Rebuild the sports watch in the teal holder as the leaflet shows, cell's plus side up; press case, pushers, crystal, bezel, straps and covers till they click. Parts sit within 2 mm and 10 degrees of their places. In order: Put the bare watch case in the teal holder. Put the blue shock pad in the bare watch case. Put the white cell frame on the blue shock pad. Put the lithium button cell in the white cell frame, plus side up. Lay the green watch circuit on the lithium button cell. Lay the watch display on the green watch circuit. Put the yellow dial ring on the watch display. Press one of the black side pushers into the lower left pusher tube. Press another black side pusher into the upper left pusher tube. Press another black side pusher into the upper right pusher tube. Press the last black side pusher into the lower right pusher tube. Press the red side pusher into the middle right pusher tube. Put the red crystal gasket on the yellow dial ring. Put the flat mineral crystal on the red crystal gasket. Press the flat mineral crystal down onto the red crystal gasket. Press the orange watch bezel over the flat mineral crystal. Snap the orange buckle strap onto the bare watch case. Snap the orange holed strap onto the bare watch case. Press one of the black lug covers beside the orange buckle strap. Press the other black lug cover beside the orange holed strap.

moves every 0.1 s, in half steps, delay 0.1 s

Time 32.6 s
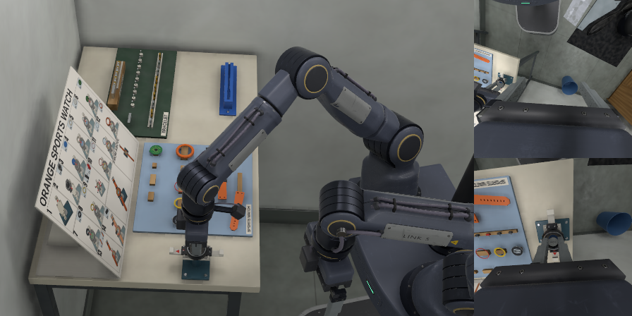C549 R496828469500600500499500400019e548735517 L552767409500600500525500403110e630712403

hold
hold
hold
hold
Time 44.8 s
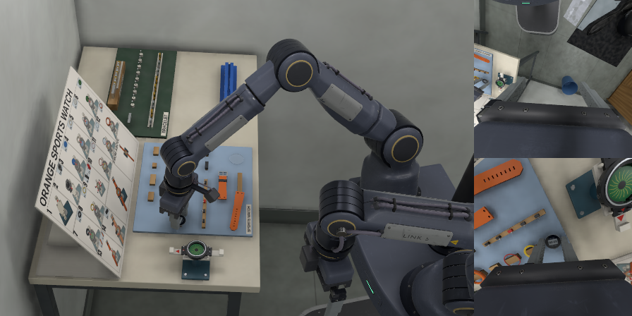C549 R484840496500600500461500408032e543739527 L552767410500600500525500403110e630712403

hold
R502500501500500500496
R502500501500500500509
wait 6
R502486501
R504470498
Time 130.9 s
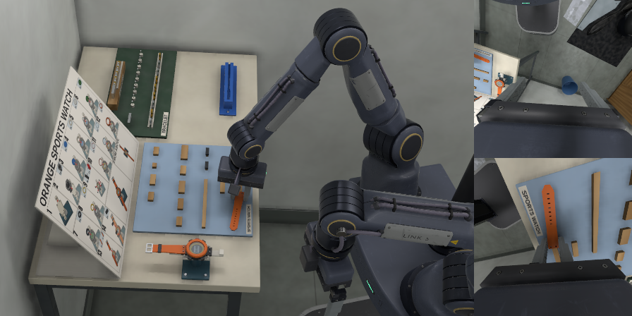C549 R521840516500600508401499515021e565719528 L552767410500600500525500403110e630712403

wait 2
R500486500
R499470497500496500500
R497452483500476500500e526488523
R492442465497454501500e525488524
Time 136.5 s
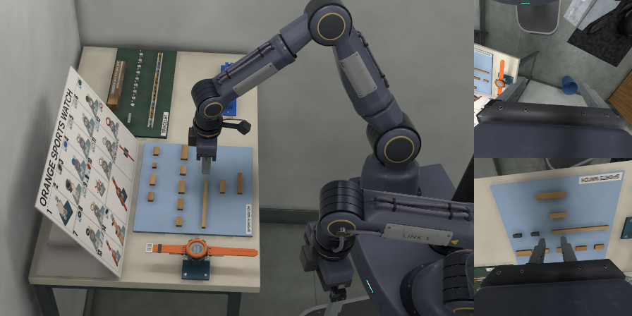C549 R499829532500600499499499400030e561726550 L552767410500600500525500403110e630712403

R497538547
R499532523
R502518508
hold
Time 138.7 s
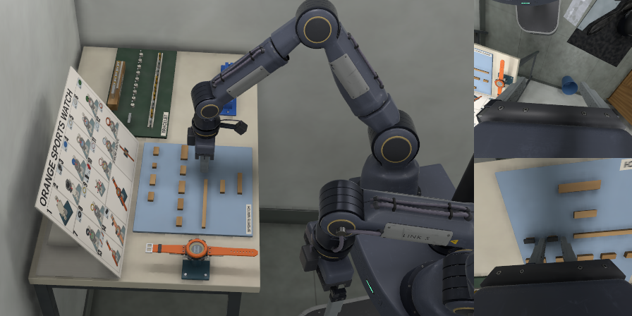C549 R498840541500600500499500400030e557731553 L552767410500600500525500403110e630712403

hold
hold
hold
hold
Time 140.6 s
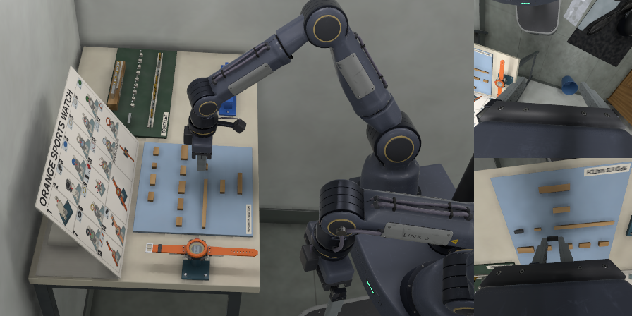C549 R496827528500600500499500400021e560727549 L552767410500600500525500403110e630712403

R483478374
R481484373
R481490375
R483496374e464530436
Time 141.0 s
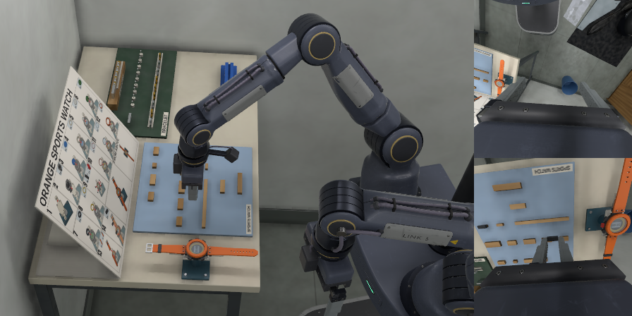C549 R492823501501600500499500400021e554729537 L552767410500600500525500403110e630712403

R485500378
R486504393
R490508413
R492514441
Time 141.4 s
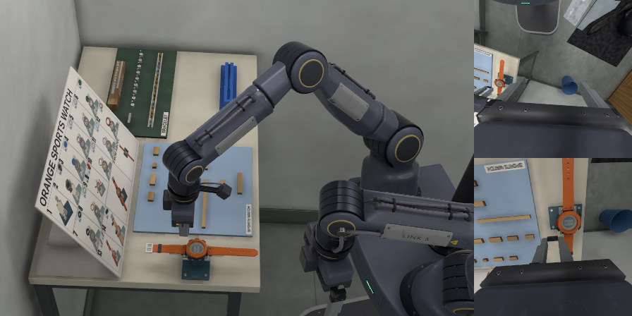C549 R488824476501600501499501400021e546735522 L552767409500600500525500403110e630712403

R495514465
R499510484
hold
hold
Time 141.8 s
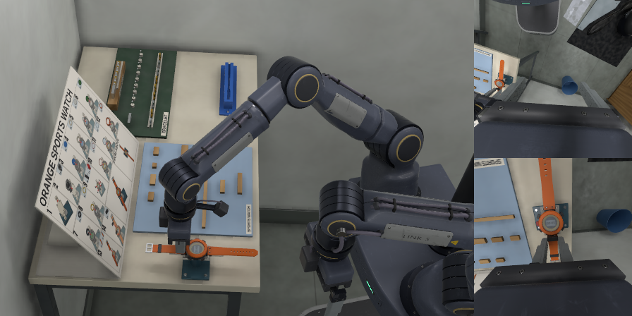C549 R487826469500600500499500400021e544740515 L552767409500600500525500403110e630712403

R502498501
hold
R502500501
R501502503
R501506503
R502510501
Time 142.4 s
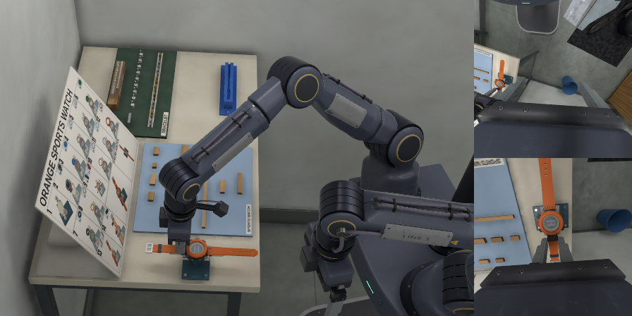C549 R487827469500600500499500400021e544740515 L552767409500600500525500403110e630712403

R502510501
R502508501
R502508501
R502508501
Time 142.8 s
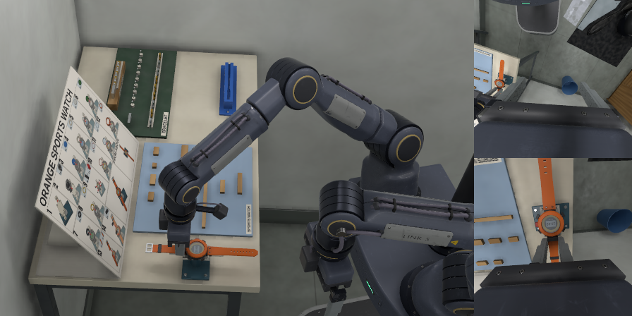C549 R487829469500600500499500400021e543741515 L552767409500600500525500403110e630712403

R502506501
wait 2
R502502501
R502498501499500502515
R502498501499500502506
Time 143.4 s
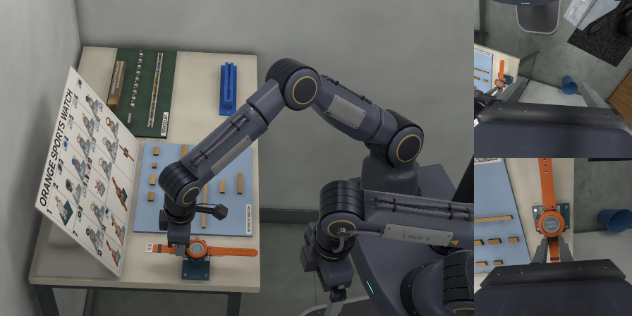C549 R487829469500600500499500400021e543741515 L552767409500600500525500403110e630712403

hold
hold
R503494499
R503480499
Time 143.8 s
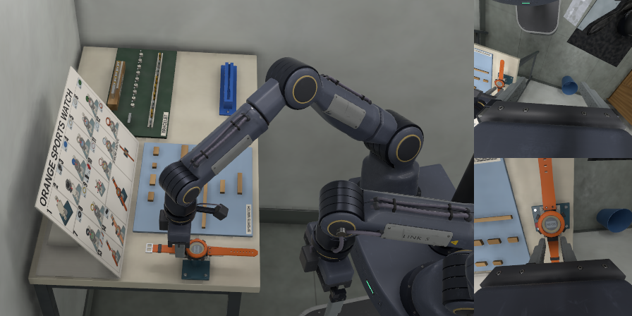C549 R487829469500600500499500400027e543741515 L552767409500600500525500403110e630712403

R503468507
R507466532
R513472562
R516478596
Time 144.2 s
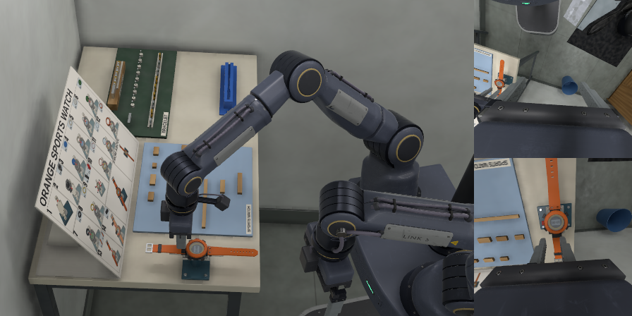C549 R488824473500600500499500400027e545738517 L552767409500600500525500403110e630712403

R520488618
R522494627
R523500625
R523504625
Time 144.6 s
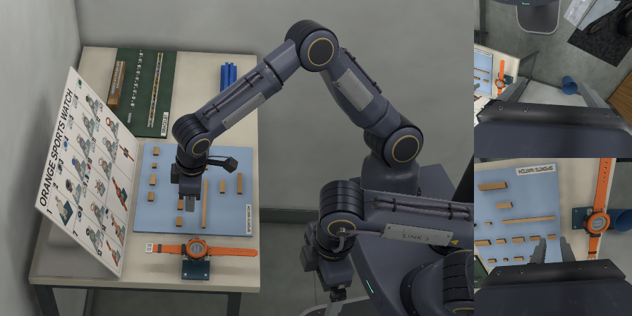C549 R491821498499600499499499400027e552730533 L552767410500600500525500403110e630712403

R522508630
R523512625
R523516625
R524522621
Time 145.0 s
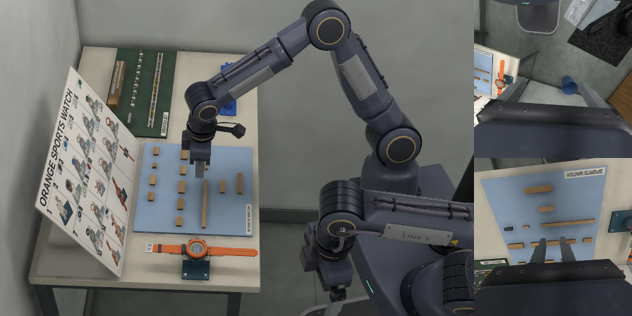C549 R496824525500600499499499400027e560726546 L552767410500600500525500403110e630712403

R523528615
R518536597e507512539
R514540575
R509538543
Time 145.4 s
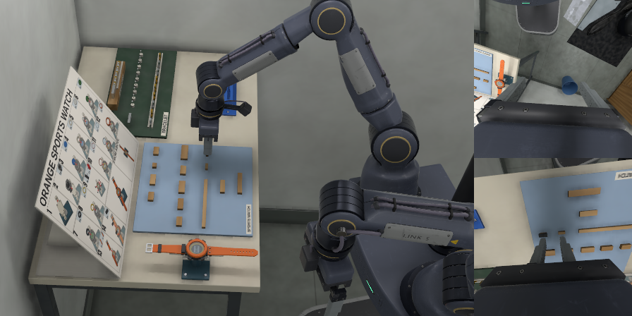C549 R500831549500600499499499400027e564726555 L552767410500600500525500403110e630712403

R505530521
R503516507
R503504502
R503500499500498500500
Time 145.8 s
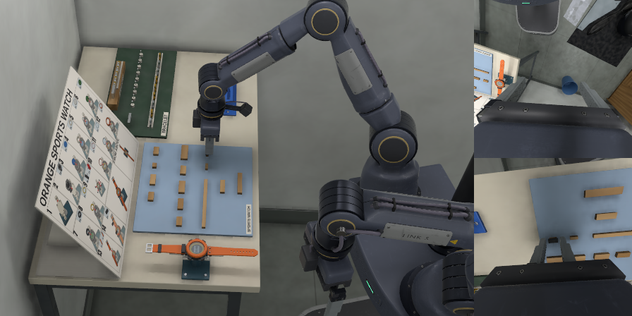C549 R501837553500600499499499400027e562729558 L552767410500600500525500403110e630712403

hold
hold
R503506499
R503512499
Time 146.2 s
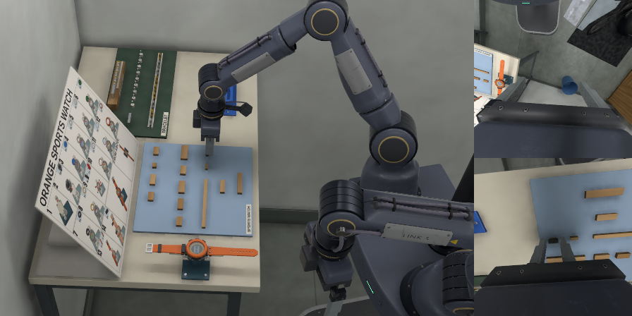C549 R501837553500600499500499400027e562729558 L552767410500600500525500403110e630712403

R503514499
R502510501
R502506501
hold
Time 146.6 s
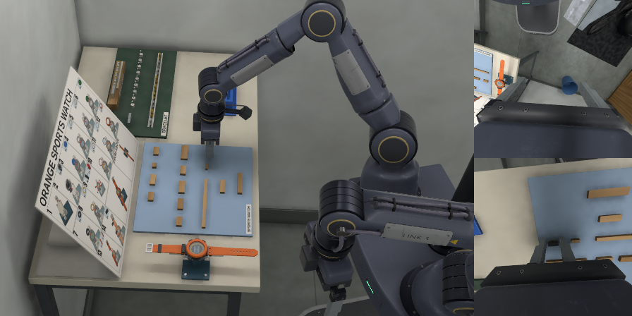C549 R501840553500600499500499400027e561730558 L552767410500600500525500403110e630712403

hold
R501498498500500500488
hold
hold
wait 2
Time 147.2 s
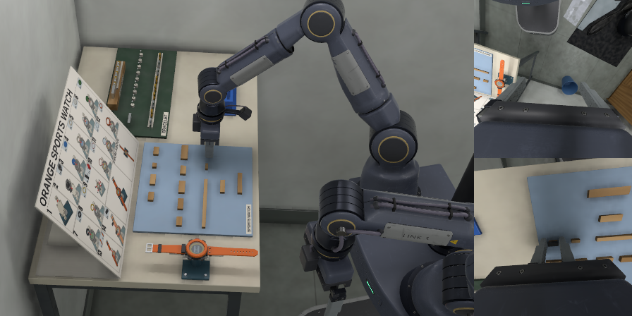C549 R501840553500600499500499400021e560730558 L552767410500600500525500403110e630712403

hold
R503498499502500501494
hold
hold
hold
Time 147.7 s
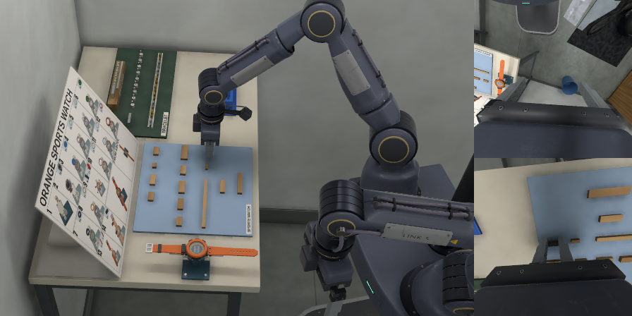C549 R501840553500600500500500400021e560730558 L552767410500600500525500403110e630712403

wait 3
R503486499
R502470497
R502454480
R505446455
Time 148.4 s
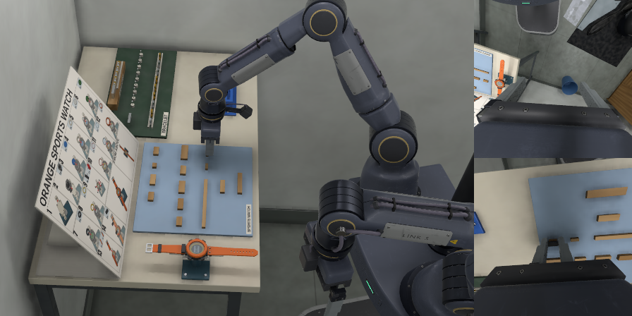C549 R501837553500600500500500400021e562729558 L552767410500600500525500403110e630712403

R506450421
R506458392
R506468378
R509476375
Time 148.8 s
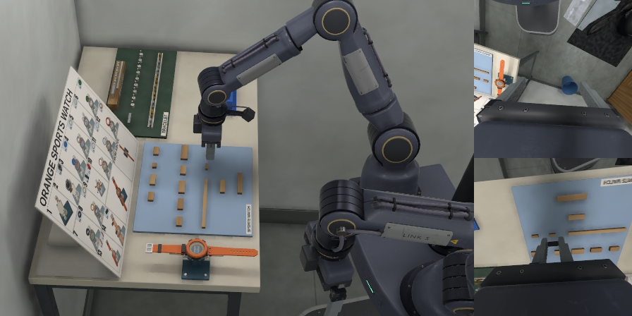C549 R502827537500600500500500400021e565724552 L552767410500600500525500403110e630712403

R509484375498502499500
R508488376
R507492374
R507494374
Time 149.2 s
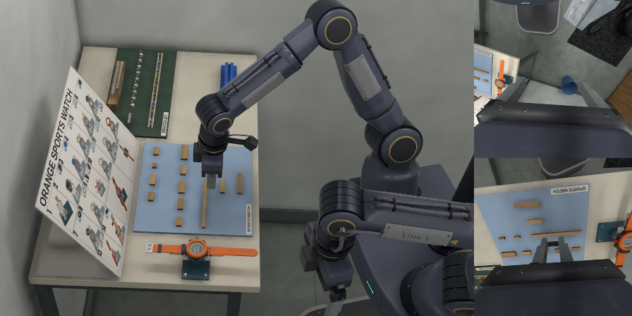C549 R503823510500600500499500400021e562724542 L552767410500600500525500403110e630712403

R506498378e469516442
R507504384e469520440
R508508396e473520440
R505510416e479520446
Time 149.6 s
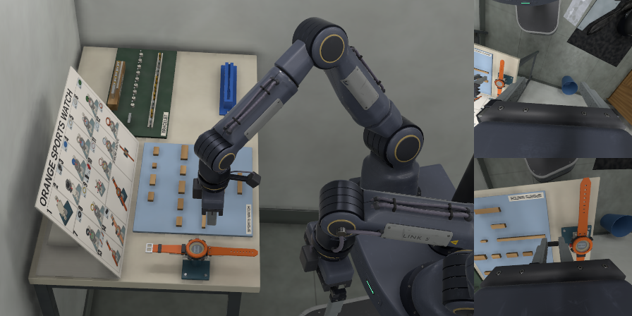C549 R504823483500600500499500400021e555727529 L552767410500600500525500403110e630712403

R504512442e483518461
R503514463
R503510485
hold
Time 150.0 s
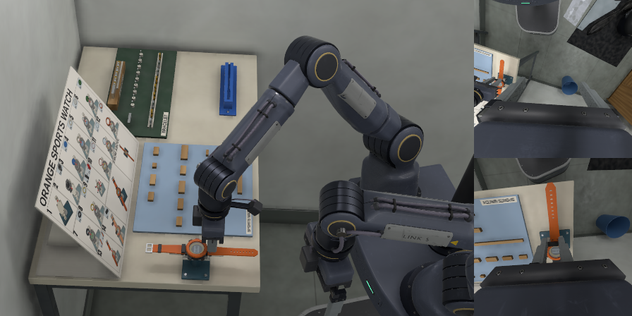C549 R505826469500600500499500400021e552730520 L552767409500600500525500403110e630712403

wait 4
R501498503
hold
hold
hold
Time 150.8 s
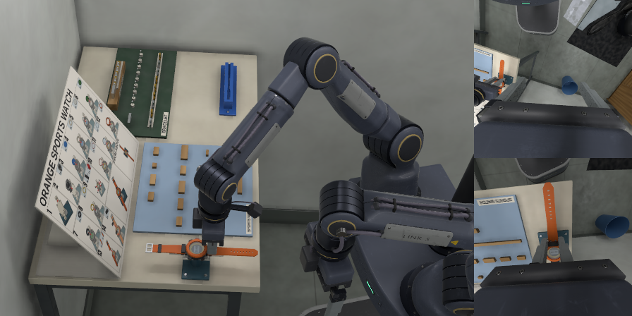C549 R505826469500600500499500400021e552730520 L552767409500600500525500403110e630712403

R502502501
R502504501
R503506502
R503508502
R502510501
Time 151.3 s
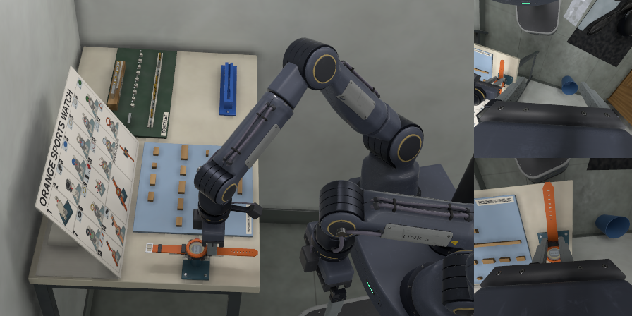C549 R505828469500600500499500400021e551731520 L552767409500600500525500403110e630712403

R502510501
R502508501
R502508501
hold
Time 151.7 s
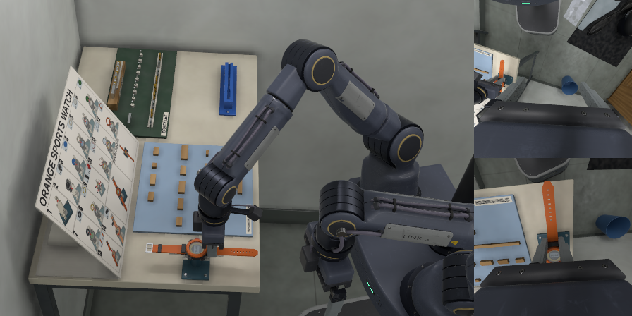C549 R505829469500600500499500400021e551731519 L552767409500600500525500403110e630712403

hold
hold
R502502501
R502500501500500500514
R502498501500500500506
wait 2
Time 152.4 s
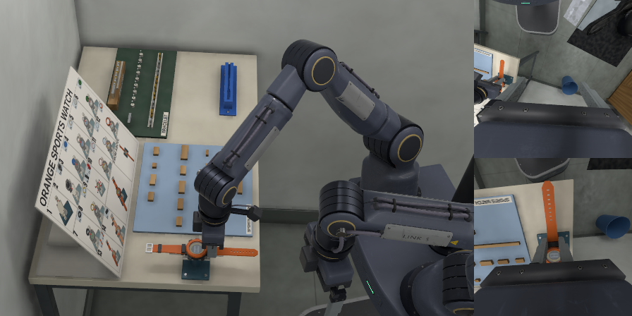C549 R505829469500600500499500400021e551731519 L552767409500600500525500403110e630712403

R502496501
R502482501
R503464502
R507440505
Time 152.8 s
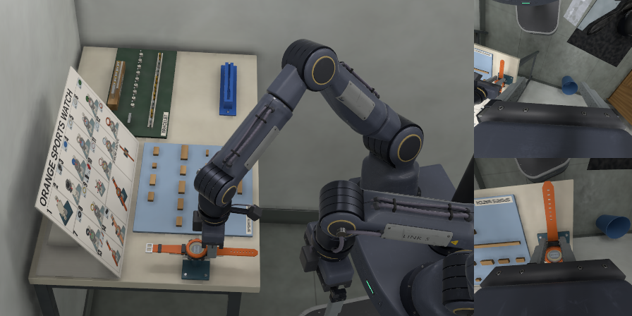C549 R505828469500600500499500400027e551731519 L552767409500600500525500403110e630712403

R514422507500500500512
R534408518
R554406530
R565420535
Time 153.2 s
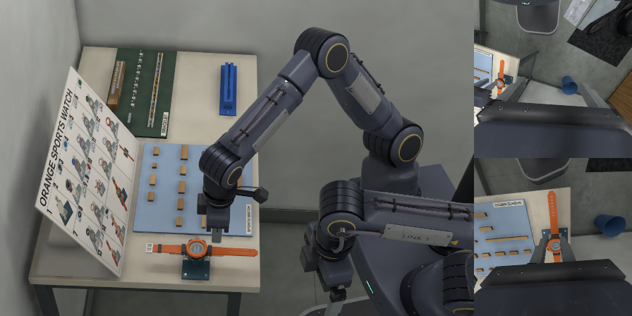C549 R508813471500600500499500400031e558725524 L552767409500600500525500403110e630712403

R563444536
R548460529
R532472517
R516484509
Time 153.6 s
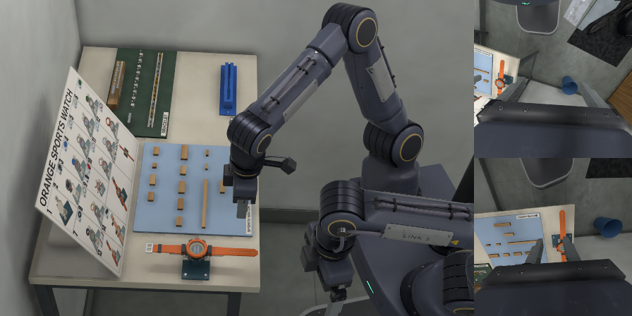C549 R520799478500600499499499400039e571717533 L552767410500600500525500403110e630712403

hold
hold
hold
hold
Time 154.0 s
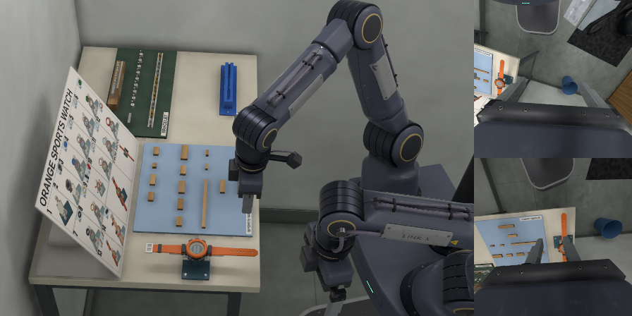C549 R522797479500600500499500400039e573716535 L552767409500600500525500403110e630712403

hold
hold
hold
hold
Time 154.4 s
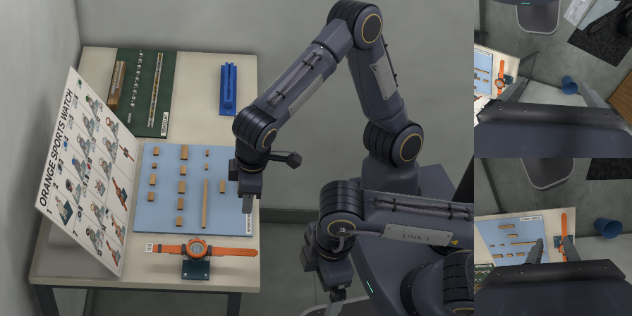C549 R522797479500600500499500400039e573716535 L552767410500600500525500403110e630712403

hold
hold
hold
hold
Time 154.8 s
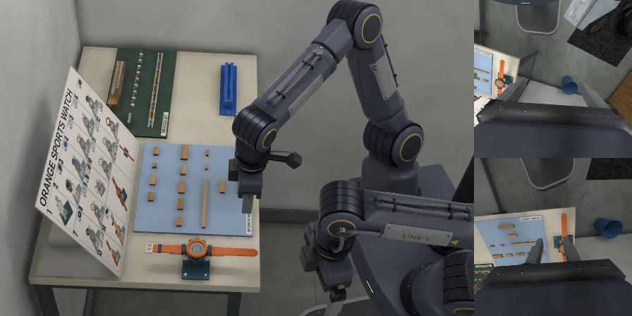C549 R522797479500600500499500400039e573716535 L552767410500600500525500403110e630712403

done
